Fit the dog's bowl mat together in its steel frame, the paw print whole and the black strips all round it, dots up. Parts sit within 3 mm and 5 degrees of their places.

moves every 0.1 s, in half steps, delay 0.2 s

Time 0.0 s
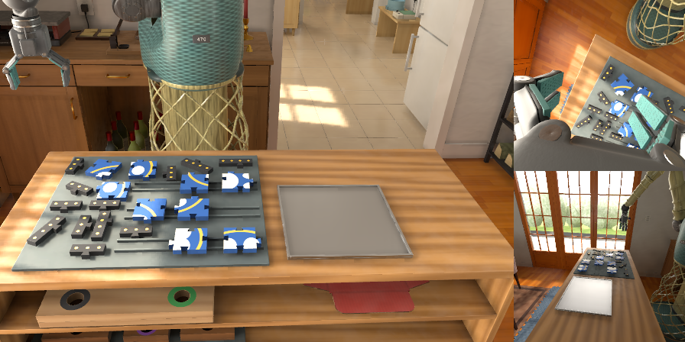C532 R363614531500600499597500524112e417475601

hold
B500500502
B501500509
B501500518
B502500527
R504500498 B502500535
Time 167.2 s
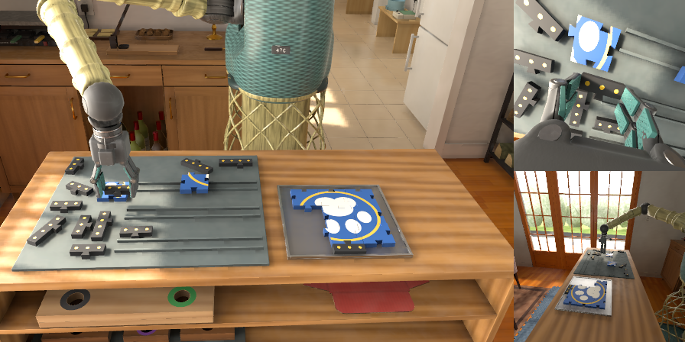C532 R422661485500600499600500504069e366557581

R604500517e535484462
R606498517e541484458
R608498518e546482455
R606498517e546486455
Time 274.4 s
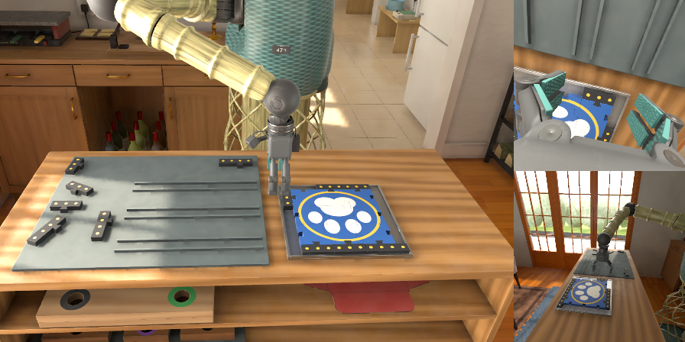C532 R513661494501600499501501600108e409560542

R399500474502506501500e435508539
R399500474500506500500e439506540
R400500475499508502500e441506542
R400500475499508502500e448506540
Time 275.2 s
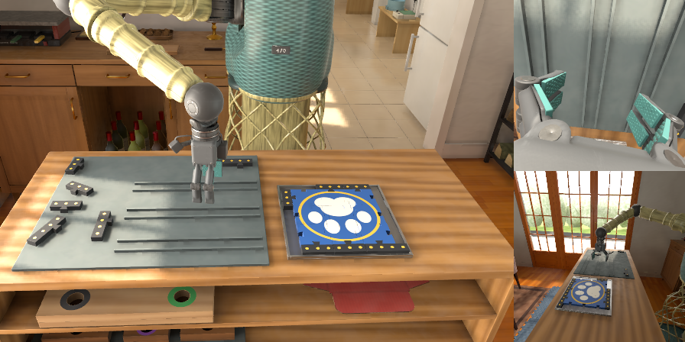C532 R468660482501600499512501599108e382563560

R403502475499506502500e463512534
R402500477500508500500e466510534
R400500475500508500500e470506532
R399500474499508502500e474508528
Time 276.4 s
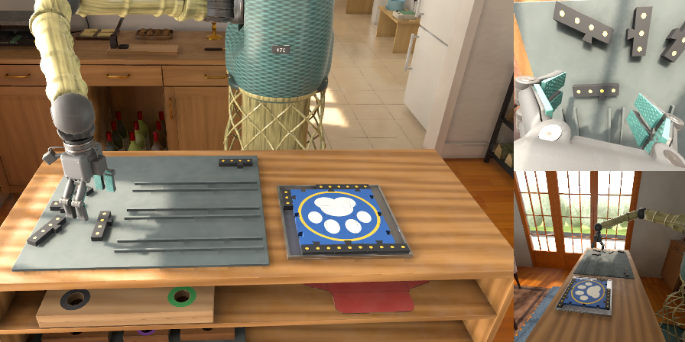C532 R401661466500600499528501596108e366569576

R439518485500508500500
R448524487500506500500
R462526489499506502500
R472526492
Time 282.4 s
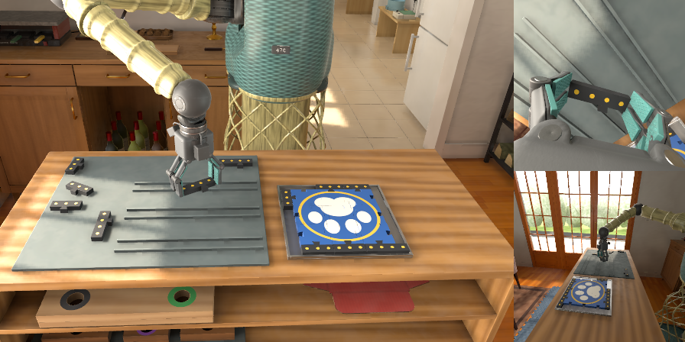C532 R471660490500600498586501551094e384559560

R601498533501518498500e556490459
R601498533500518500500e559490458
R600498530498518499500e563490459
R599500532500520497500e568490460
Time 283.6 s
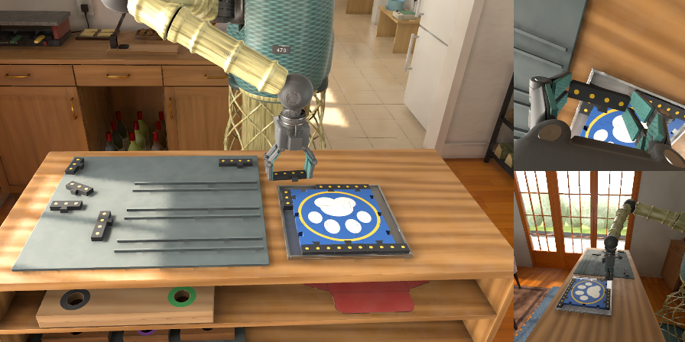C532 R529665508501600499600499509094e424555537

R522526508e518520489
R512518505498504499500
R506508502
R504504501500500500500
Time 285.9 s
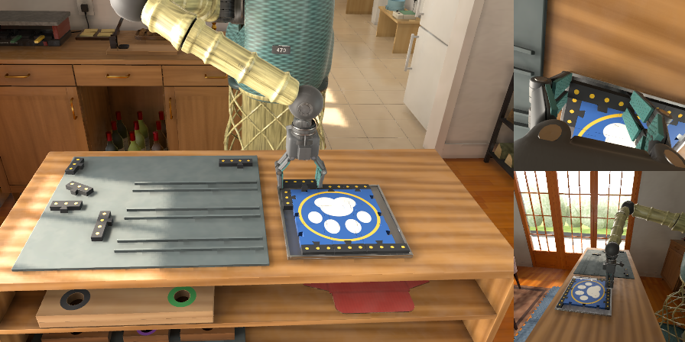C532 R534671510501600498600499504094e429558534

R500506500
R502506501
R502506501
R500506500
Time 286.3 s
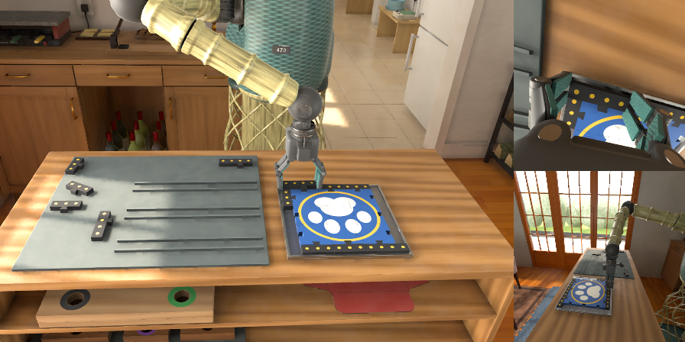C532 R534673510501600498600499504094e429559534

hold
R500502500
R500502500
hold
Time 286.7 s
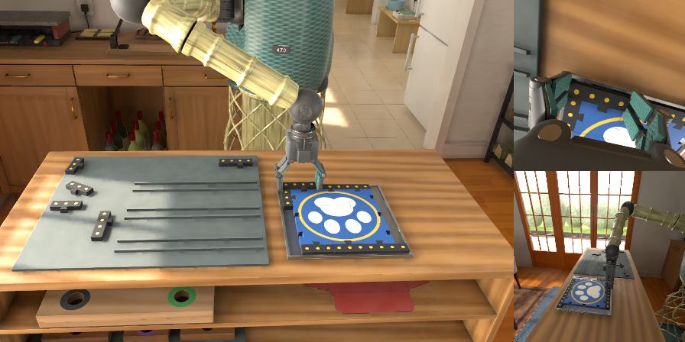C532 R534673510501600498600499504094e430559533

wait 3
R499498502
R497498500
R496500499500500500513
hold
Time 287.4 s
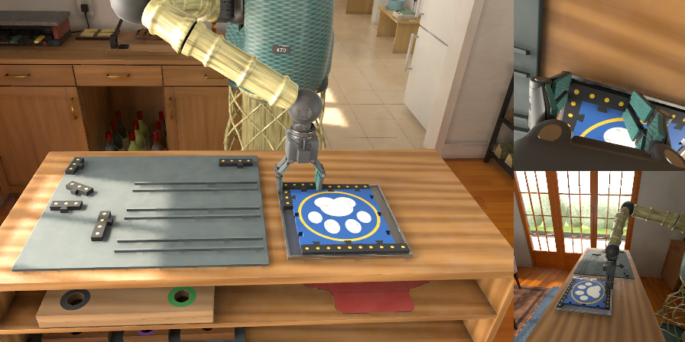C532 R534674510502600498600499504094e429559533

hold
hold
R502496501
R502484501e492496504
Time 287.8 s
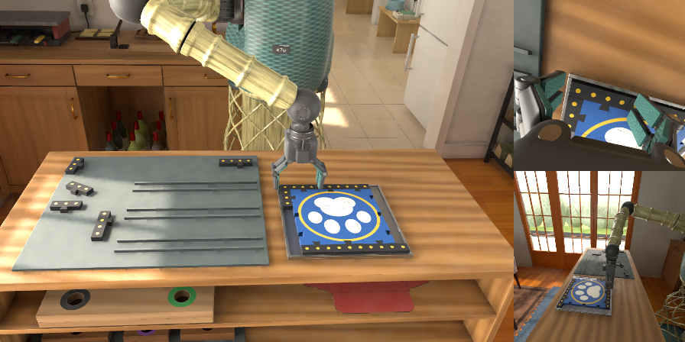C532 R533674509502600498600499504107e429559534

R502472501e490492505
R510476498
R520486496502500501500
R515494497
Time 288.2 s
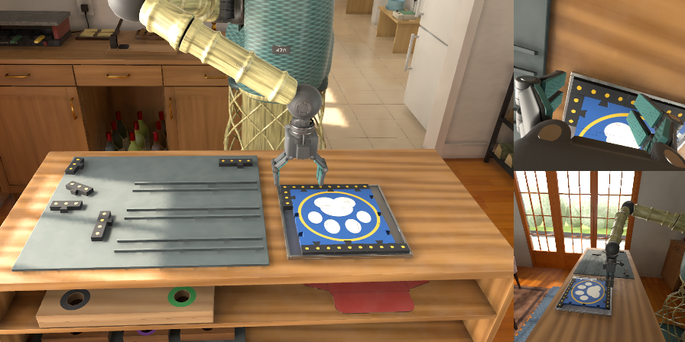C532 R534669509502600498600498504107e428558534

hold
hold
R500500500500500500460
R501500498500500500460
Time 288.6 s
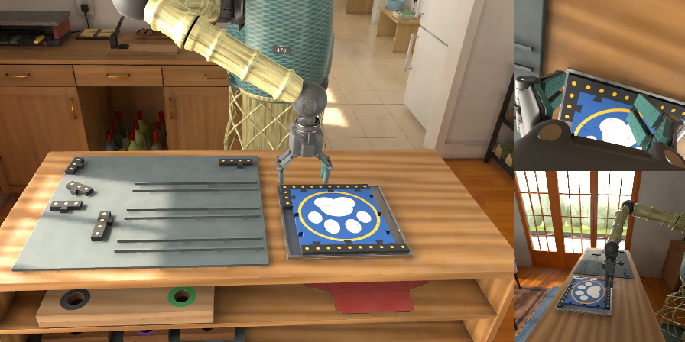C532 R536669509501600499600499504107e430557534

R500500500500500500460
R499500502500500500460
R500498500500500500460
R502498501500500500461
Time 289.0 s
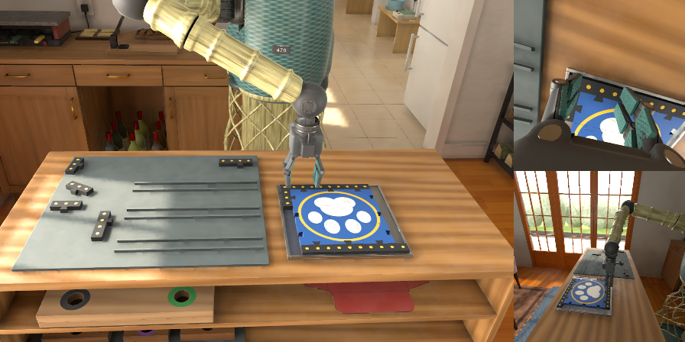C532 R536669509501600499600499504052e430557534

R502500501
hold
R501502498
R507506498
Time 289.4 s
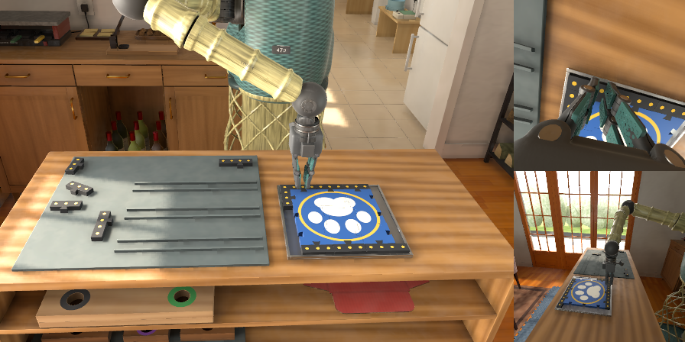C532 R536669509501600499600499504014e431557534

R508508499
R506510500
R500510500
R500512500
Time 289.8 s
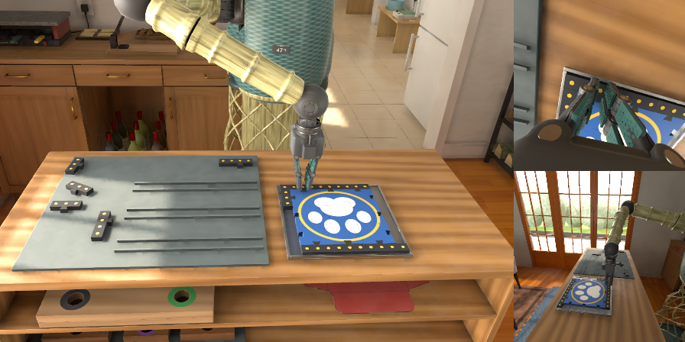C532 R537670509501600499600499504014e432558533

R502512501
R502510501
R502510501
Re497516497
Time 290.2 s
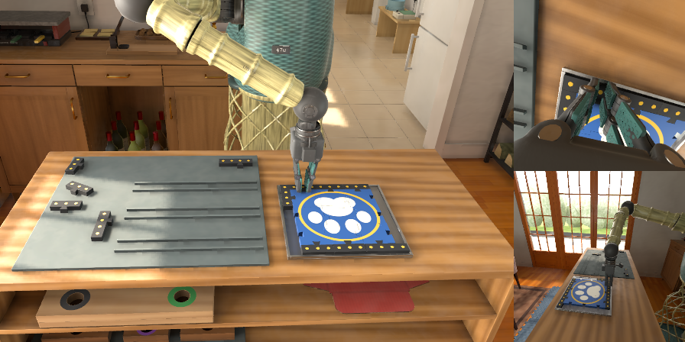C532 R537672509501600499600499504014e433559533

hold
hold
hold
R502506501
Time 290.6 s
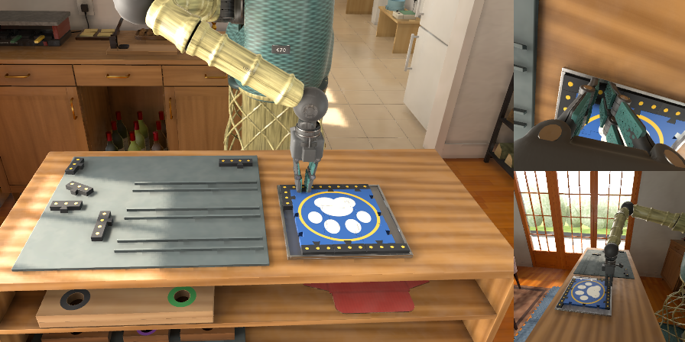C532 R537672509501600499600499504014e432560533

R500500500500500500540
R500490500500500500540
R502480501500500500540
R499468502500500500540
R490462499500500500528
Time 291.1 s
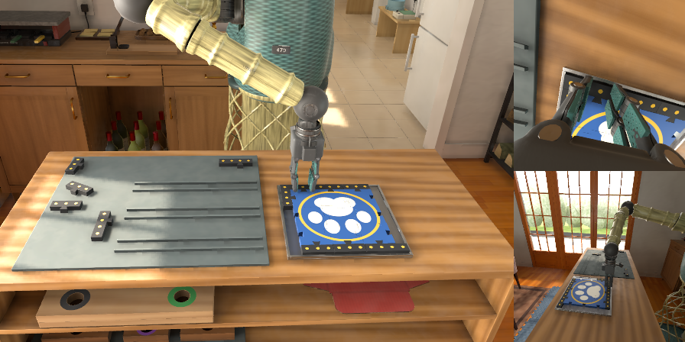C532 R537670509501600499600499504054e432558533

R473462495e469482515
R452470491e451488521
R427480488e434492528
R407486486e419494536
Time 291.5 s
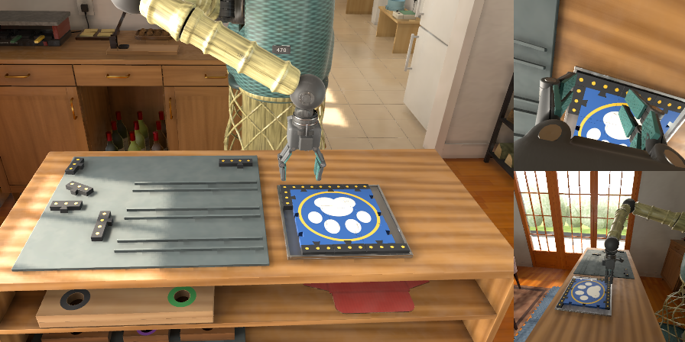C532 R531662508501600499600499504082e425554536

R397494486e415498541
R394500483e416502544
R395500484e420504545
R394500483e419506549
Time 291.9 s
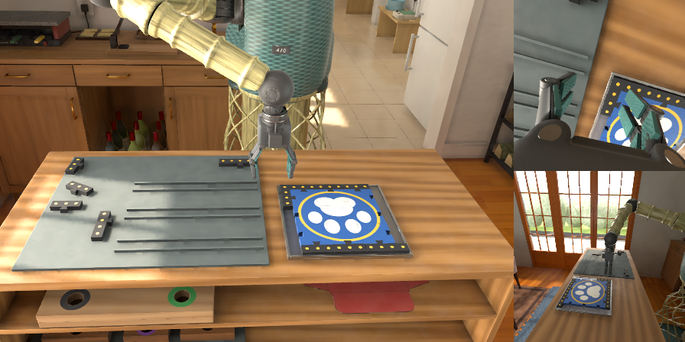C532 R509660504501600499600499504082e407553545

R394500483e426508550
R395500484e430508551
R394500483e431508554
R394500483e436510553
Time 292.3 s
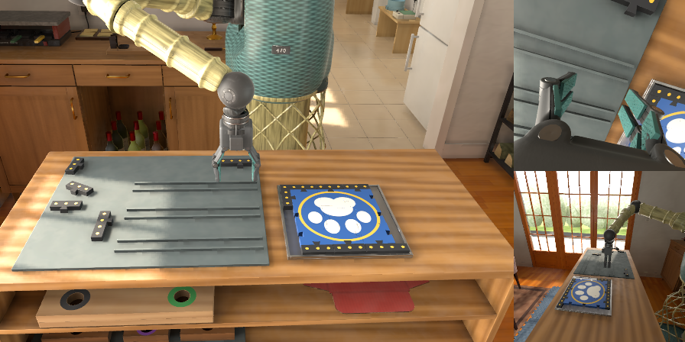C532 R485660501501600499600499504082e389555557

R394500483e442510553
R395500484e445514553
R396500483e448512553
R396500483e456510549
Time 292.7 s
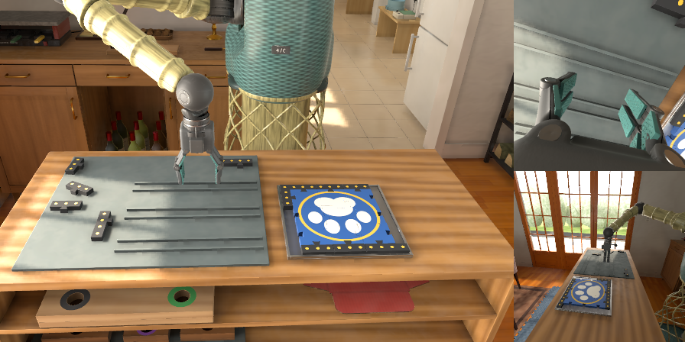C532 R461660497501600499600499504082e375558569

R395500484e457512550
R395500484e460518547
R396498483e465514544
R395500482e469512542
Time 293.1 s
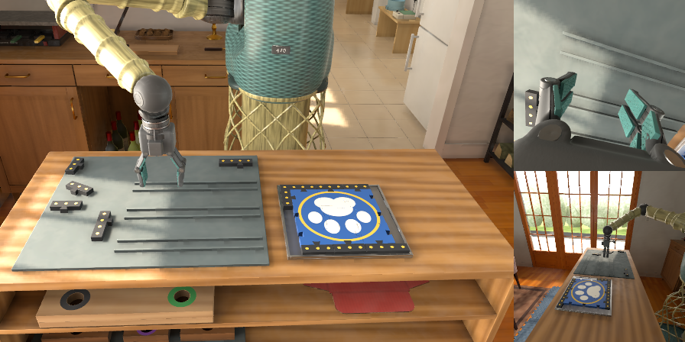C532 R437661493501600499600499504082e365561580

R396500483e472514539
R396498483e475514536
R399500485e480512530
R407502486e484512525
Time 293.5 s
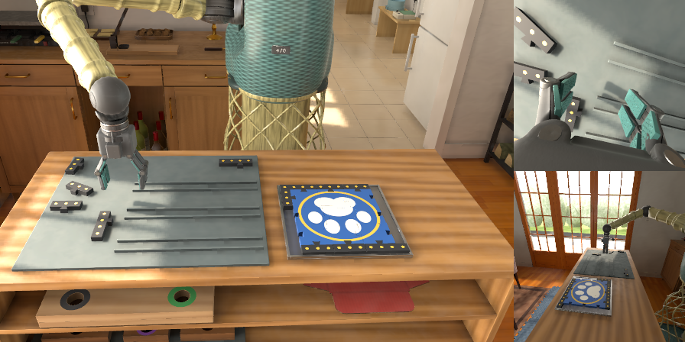C532 R414661489501600499600499504082e358564590

R415502486e486510522
R424504488e490510515
R435512490500498503500e494512508
R445518490
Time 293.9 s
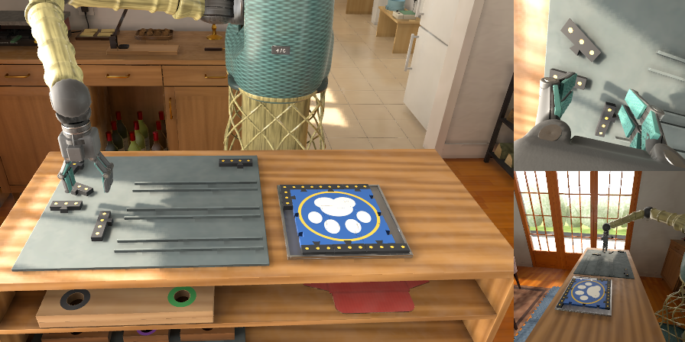C532 R394662486501600499600499504082e355566595

R460522492
R470522495
R479516497
R487510500
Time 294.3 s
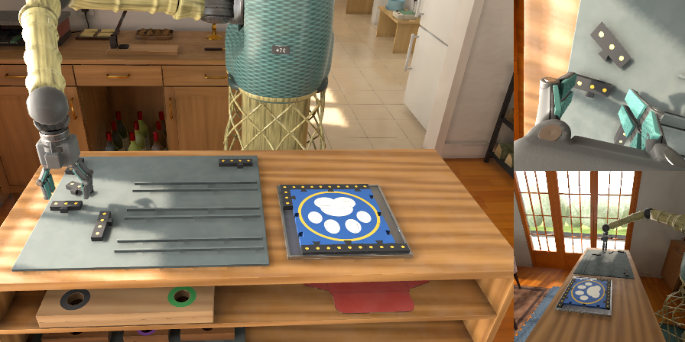C532 R384666485500600499600500505082e355569595

R496506499
hold
hold
R502500501
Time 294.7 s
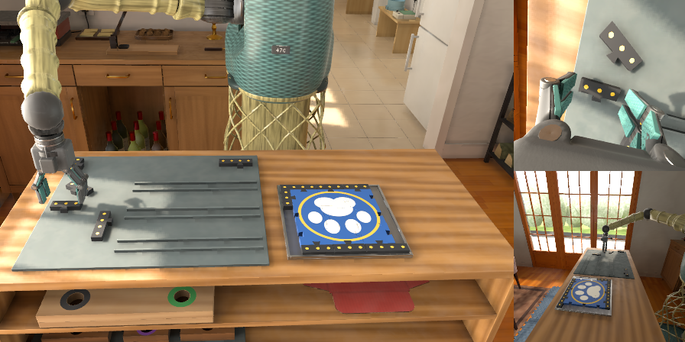C532 R382668484499600499600501505082e355569594

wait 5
R502498501
hold
hold
R502502501
R503508503
R503514503
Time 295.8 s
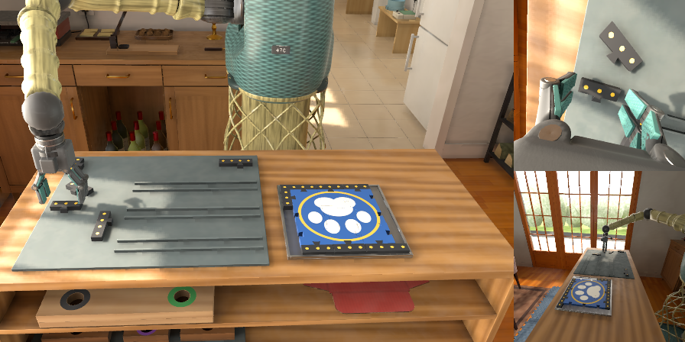C532 R382668485499600499600501505082e355569595

R502516501
R502516501
R503510500
R503504500498500499500
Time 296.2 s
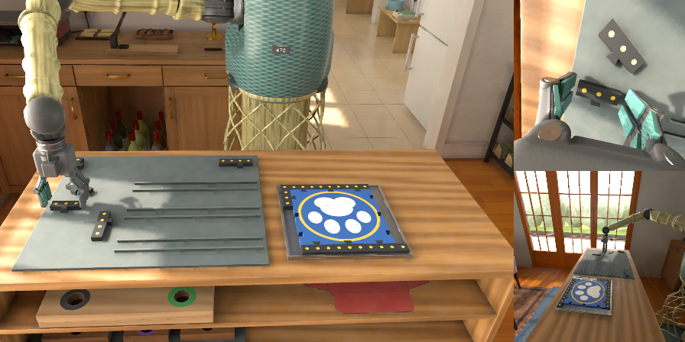C532 R382672485499600499600501505082e355570594

hold
hold
R500498500500500500482
hold
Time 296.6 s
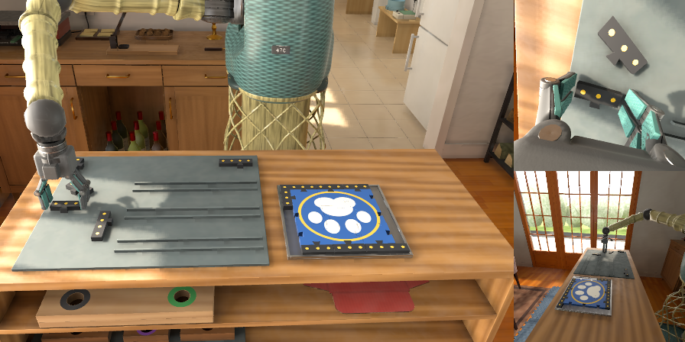C532 R382673485500600498600500505082e355571594

hold
hold
hold
hold
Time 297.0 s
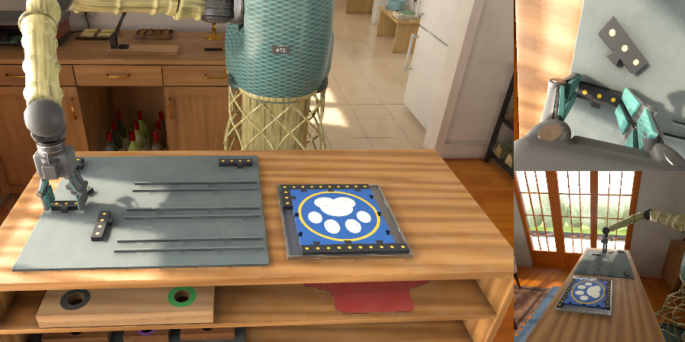C532 R382673485500600499600500505071e355571594

R503490500
R503478500500500500490
R504464501500498500500e496496507
R510458501500496500500e496496507
R527460499500488500500
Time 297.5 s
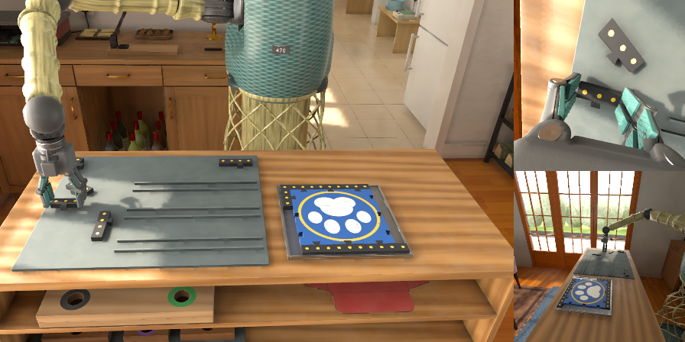C532 R382669485500600498600500506070e354570595

R549466497502478501500
R576476497502472501500
R596484495500470500500e520488467
R605492497500470500500e521492466
